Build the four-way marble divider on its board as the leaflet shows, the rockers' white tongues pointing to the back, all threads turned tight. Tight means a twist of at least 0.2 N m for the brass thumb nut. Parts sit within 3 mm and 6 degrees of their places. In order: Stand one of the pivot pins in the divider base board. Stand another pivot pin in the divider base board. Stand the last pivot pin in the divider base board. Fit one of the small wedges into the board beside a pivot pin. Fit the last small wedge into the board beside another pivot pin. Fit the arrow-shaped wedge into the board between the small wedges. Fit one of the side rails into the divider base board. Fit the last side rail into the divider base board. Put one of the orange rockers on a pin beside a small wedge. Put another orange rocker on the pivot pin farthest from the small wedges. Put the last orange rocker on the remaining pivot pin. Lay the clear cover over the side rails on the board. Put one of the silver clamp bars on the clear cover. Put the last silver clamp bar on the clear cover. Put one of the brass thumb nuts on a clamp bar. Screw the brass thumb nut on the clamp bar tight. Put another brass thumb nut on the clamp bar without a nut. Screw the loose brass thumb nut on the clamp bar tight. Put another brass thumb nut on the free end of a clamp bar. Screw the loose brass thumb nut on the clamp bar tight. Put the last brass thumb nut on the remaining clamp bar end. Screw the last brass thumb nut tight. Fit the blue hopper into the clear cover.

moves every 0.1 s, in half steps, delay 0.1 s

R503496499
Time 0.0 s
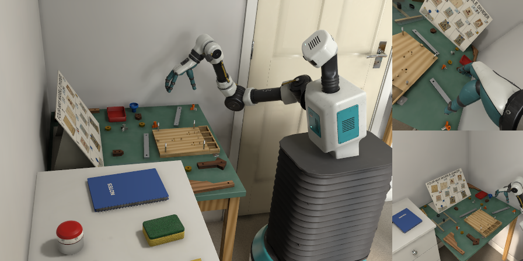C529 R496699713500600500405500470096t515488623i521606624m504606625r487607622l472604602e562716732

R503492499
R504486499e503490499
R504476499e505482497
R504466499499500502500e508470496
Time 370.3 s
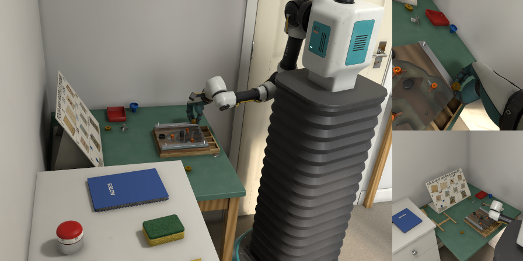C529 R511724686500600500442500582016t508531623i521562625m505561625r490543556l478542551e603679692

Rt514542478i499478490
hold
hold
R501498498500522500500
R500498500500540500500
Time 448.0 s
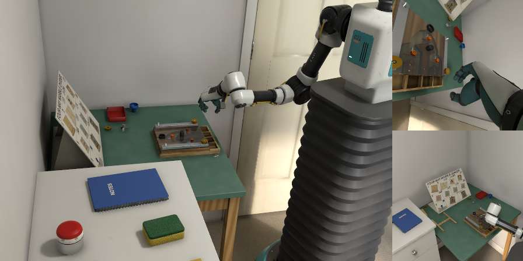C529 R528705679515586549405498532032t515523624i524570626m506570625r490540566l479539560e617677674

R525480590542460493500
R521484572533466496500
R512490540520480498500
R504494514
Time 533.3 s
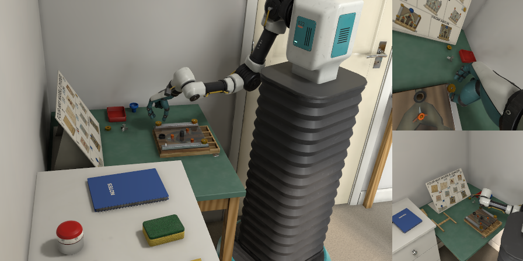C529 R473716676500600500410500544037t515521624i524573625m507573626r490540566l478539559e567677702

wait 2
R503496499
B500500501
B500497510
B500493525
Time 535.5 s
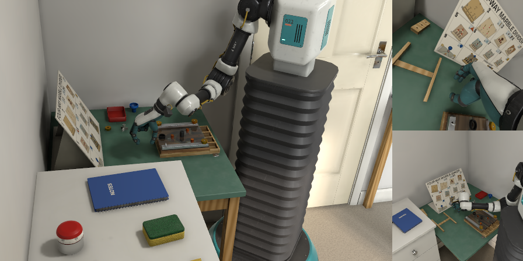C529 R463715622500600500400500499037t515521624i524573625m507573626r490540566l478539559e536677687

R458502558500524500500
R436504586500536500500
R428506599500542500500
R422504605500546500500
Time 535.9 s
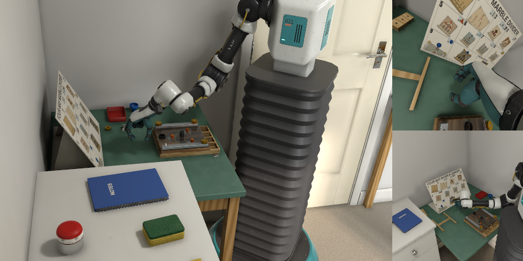C529 R456716632500600500401500513037t515521624i524573625m507573626r490540566l478539559e529674693

R421504607500546500500
R421504607500546500500
R421504607502546501500
R423504607502546501500
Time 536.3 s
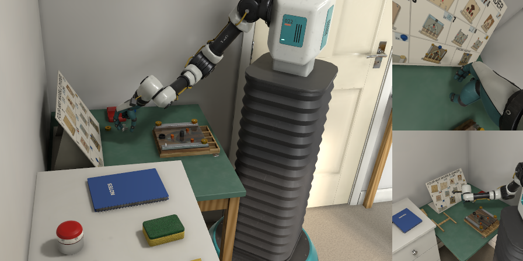C529 R440718653501600499410501544037t515521624i524573625m507573626r490540566l478539559e516665704

R424504604502544501500
R429506597501542503500
R437512583499536502500
R459522554499524502500
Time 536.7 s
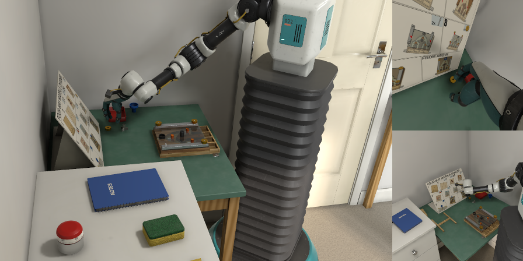C529 R424720674501600500427500569037t515521624i524573625m507573626r490540566l478539559e507657706

R481532527502512501500
R498524508
hold
hold
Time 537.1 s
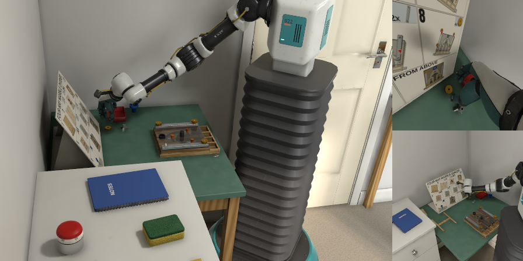C529 R418725682501600500436501577037t515521624i524573625m507573626r490540566l478539559e505657700

hold
hold
R503498499
R503510499
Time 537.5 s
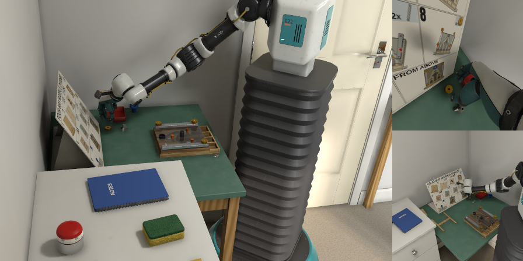C529 R418725682500600500436500577037t515521624i524573625m507573626r490540566l478539559e505657700

R503532497
R506546496
R506542496
R505528497
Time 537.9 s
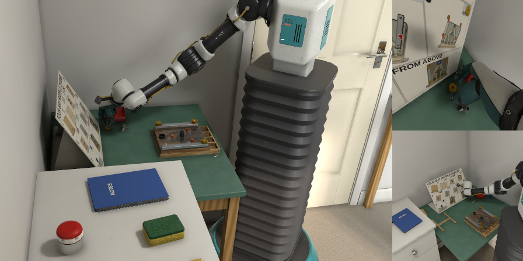C529 R418732682500600500436500577037t515521624i524573625m507573626r490540566l478539559e506659695

R503512499
hold
hold
hold
hold
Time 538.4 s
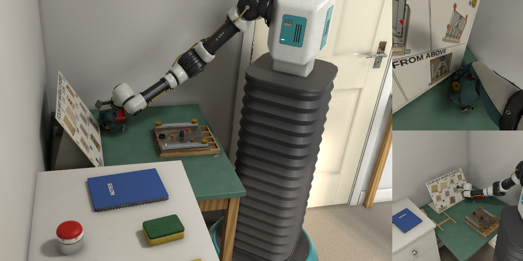C529 R419735681500600500436500577037t515521624i524573625m507573626r490540566l478539559e507660691

hold
R501494503
R503494505
hold
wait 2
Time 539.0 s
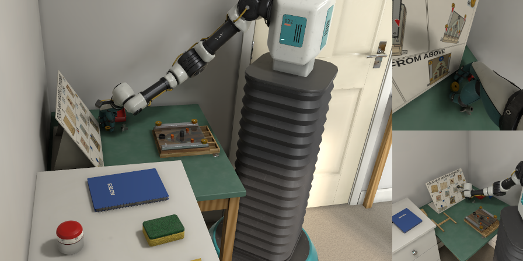C529 R418735682500600500436500577037t515521624i524573625m507573626r490540566l478539559e507660692

Rt500505500i500495500m500494500
hold
Rt500505500i500495500m500494500
Rt500504500i500495500m500494499
Rt500504500i500495500m500494500
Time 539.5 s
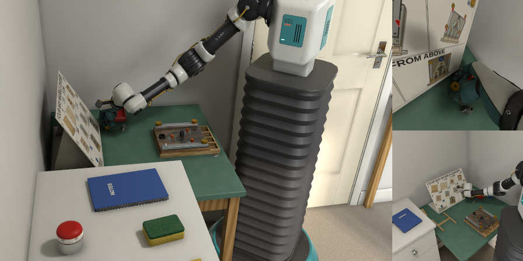C529 R418735682500600500436500577026t515526624i524567625m507567626r490540566l478539559e507660692

Rt500504500i500495500m500494500
Rt500499500i500495500m499500500
R503496499t500504499i499498500m500498499
Rt500507498i499499499m500498498r500500497l500500498
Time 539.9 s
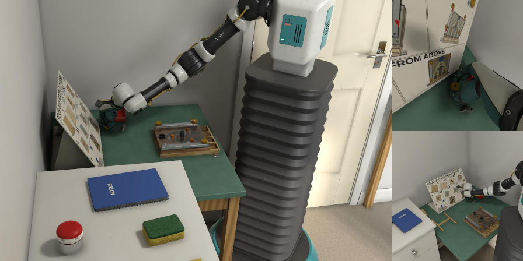C529 R418735682500600500436500577022t515526625i524563626m506563626r490540566l478539559e507660692

Rl501500497
Ri500497499m500497499r500500497
Rr500500497l501501498
Rr500501498l500501498
hold
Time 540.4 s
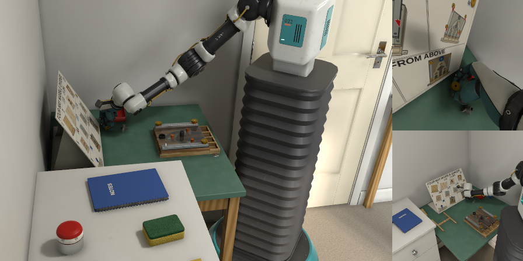C529 R418735682500600500436500577020t515528624i524564626m507563625r490540562l479539556e507660692

Rt501506499m499496499r500501498
R502494501l500500499
R502470501
R502438501t500507499
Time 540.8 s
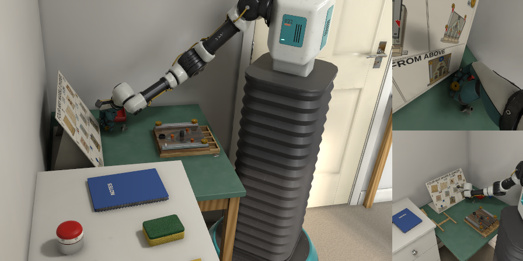C529 R418735682500600500436500577020t516528624i524564626m506562625r490541560l479540554e507660692

R507410492497490501500
R519400481498480499500
R539420458500460500500
R557452434501438498500
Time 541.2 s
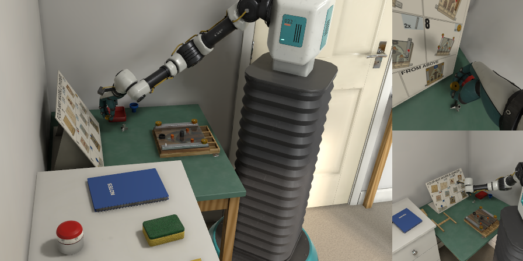C529 R420718680499600500429500571020t515528625i524564626m506562626r490541559l479540554e505655706

R570482420501426498500
R571494418501424498500
R564498426498434499500
R554498438498444499500
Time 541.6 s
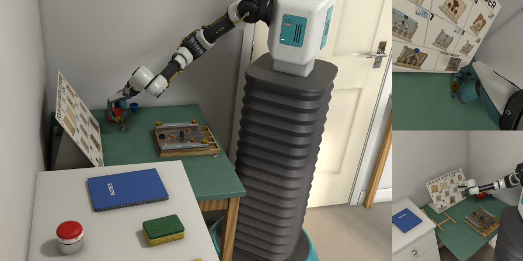C529 R433715665500600501404500530020t515528625i524564626m506562626r490541559l479540554e508652719

R534498459498464499500
R515498480500482500500
R504498495
hold
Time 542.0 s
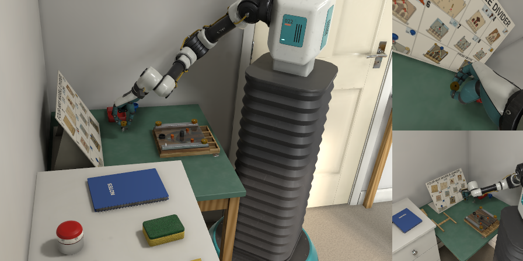C529 R439715658500600500400500508020t515528625i524564626m506562626r490541559l479540554e511652722

hold
hold
hold
R501498496
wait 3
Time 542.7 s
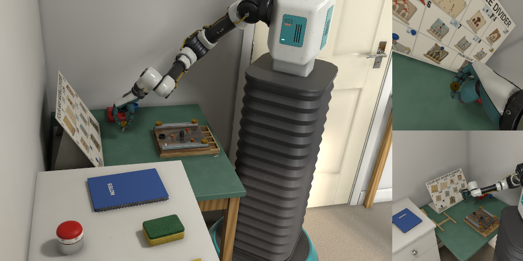C529 R439715658500600500400500508020t515528625i524564626m506562626r490541559l479540554e511652721

B500501498
B501507488
B502517471
R505494497500500500500 B503526453
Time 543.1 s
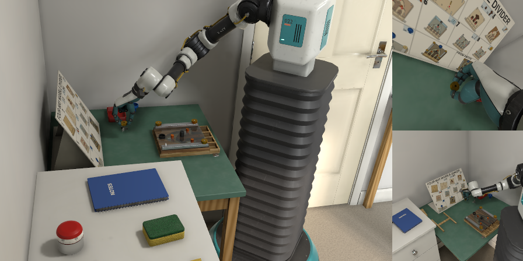C529 R439716661500600500401500511020t515528625i524564626m506562626r490541559l479540554e512652722

B504533441
B505537434
B505538434
B504533442
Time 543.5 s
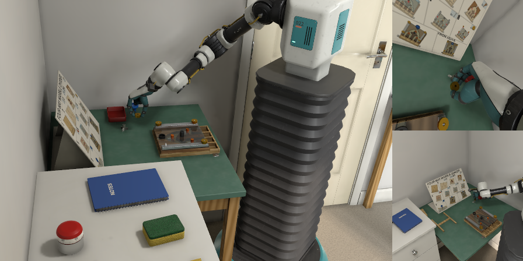C529 R453715680500600500404500528020t515528625i524564626m506562626r490541559l479540554e533652728

B503525454
B502515472
hold
hold
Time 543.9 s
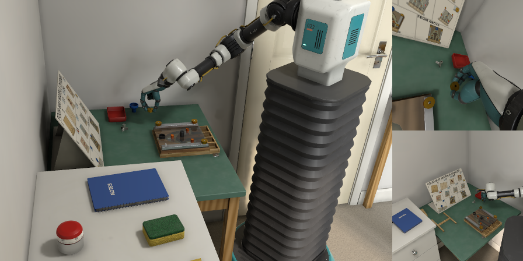C529 R463715692500600500408500538020t515528625i524564626m506562626r490541559l479540554e550652730

hold
hold
hold
R506494494
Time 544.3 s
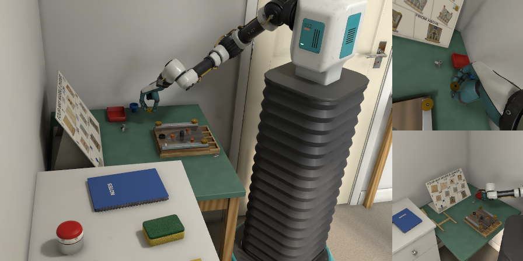C529 R462715692500600500408500538020t515528625i524564626m506562626r490541559l479540554e551652730

hold
hold
hold
R507498479500476500500
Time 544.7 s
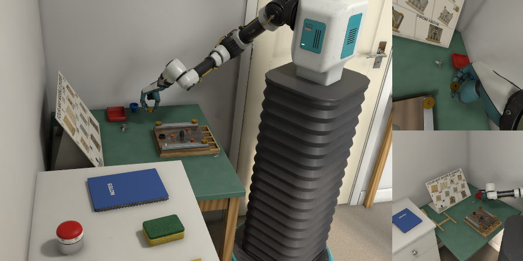C529 R463715692500600500408500538020t515528625i524564626m506562626r490541559l479540554e551652730

R516496459500450500500
R524496440500428500500
R524496432500418500500
R526498426500410500500
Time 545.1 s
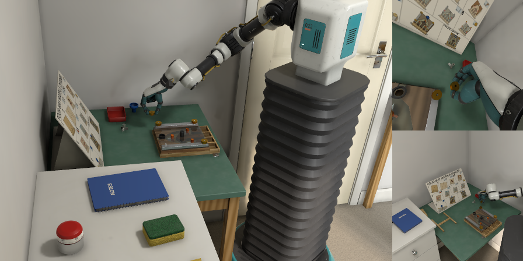C529 R466715683500600500400500504020t515528625i524564626m506562626r490541559l479540554e552650733

R524498426500408500500
R524498428499412502500
R523498430497416501500t499507498i499496499m501497499r499501499
R522498433498422499500
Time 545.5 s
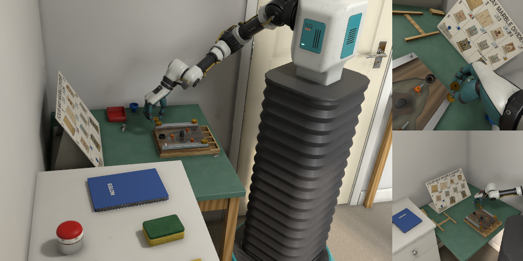C529 R471716670500600501416500446020t515528625i524564626m506562626r490541559l479540554e550648734

R520496437498424499500
R520496437500422500500
R523498436501420498500
R525498430501416498500
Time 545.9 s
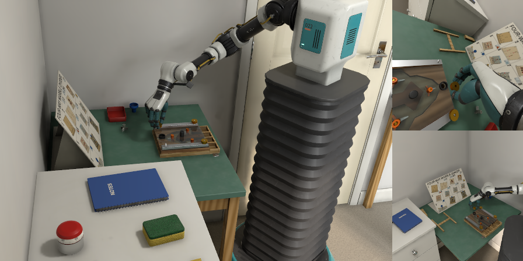C529 R475716658499600501455500411020t514528624i524563625m507563626r490542559l478540554e546650729

R526498426499412497500
R526496426498412499500
R525496430498416499500
R522496438500426500500
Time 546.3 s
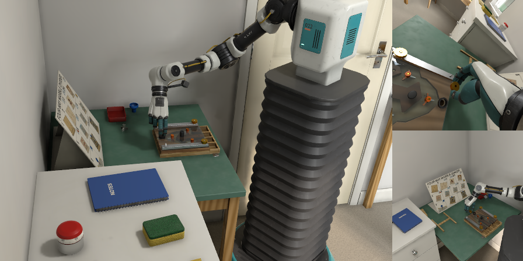C529 R479716644500600500512500401020t514528624i524563625m507563626r490542559l478540554e541658712

R517502453500444500500
R512504468500462500500
R507504485500480500500t501507499
R504498495
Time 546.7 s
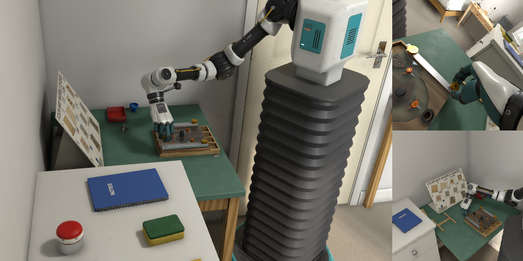C529 R482717635500600500546500411020t514528624i524563625m507563626r490542559l478540554e538663694

hold
hold
hold
hold
R504496501
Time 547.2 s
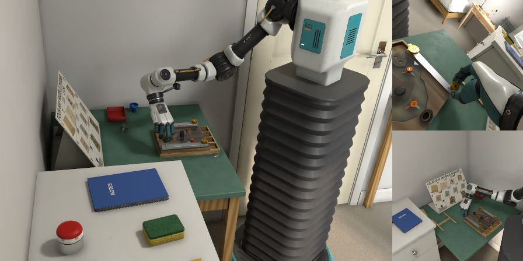C529 R482717635500600500547500412020t515528625i524563625m507563626r490542559l478540554e537663692

hold
hold
R502496501
hold
Rt502507498i499497499
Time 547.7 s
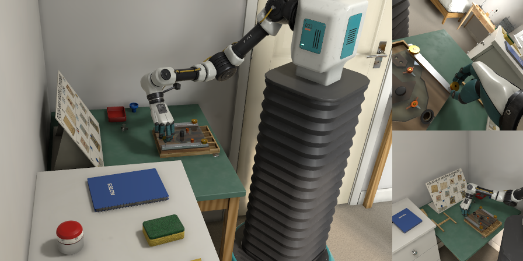C529 R482717635500600500547500412020t515528625i524563625m507563626r490542559l478540554e537663693

R503498499
R503504499497500501500
R503508499495500503500
R503508499
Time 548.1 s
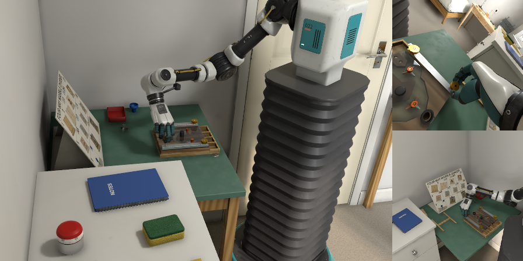C529 R482718635499600499547499412020t516528624i523564626m507563626r490542559l478540554e538663693

R503506499
R503504499
R503504499
R503504499
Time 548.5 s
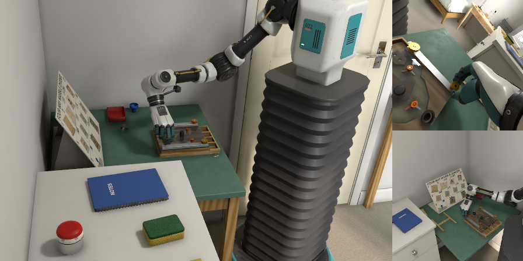C529 R482720635499600497547498412020t516528624i523564626m507563626r490542559l478540554e538663693

hold
R503500499t499507499i500496499m499496499
hold
hold
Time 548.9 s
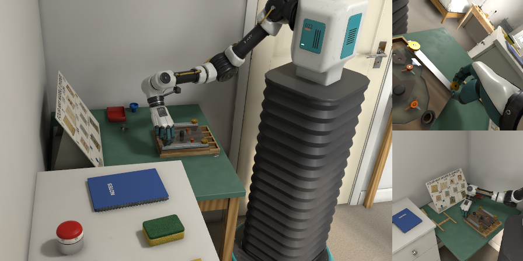C529 R482721635499600497547498412020t516528625i524564626m506562626r490542559l478540554e538664692

hold
R502500501503500499500
R504504501505500497500
R504506501
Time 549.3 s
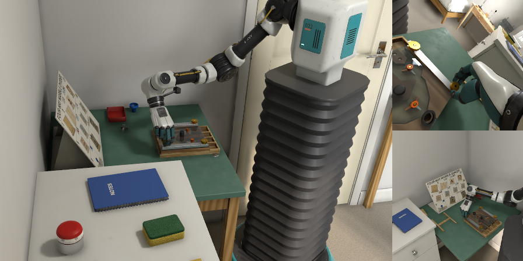C529 R482722635499600498547499412020t515528625i524564625m506562626r490542559l478540554e538664692

R502504501503508499500
R502502501502542501500t500506498i500497499m500497498r500500501
R504500501502580501500
R503498503499602502500m500497499
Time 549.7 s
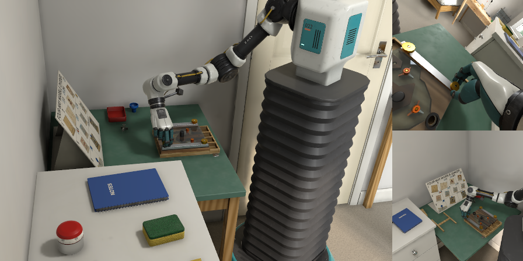C529 R482723635500600501531501405020t515528624i524563625m506563625r490542559l478540554e540665693

R504498501499604502500t501510498i499496499m500495498
R502498501499604502500t503515496i498494498m500492497r500500499
R503498499500602500500t503518495i498491498m500489496r500501498l500501498
R503498499500602500500r500501497
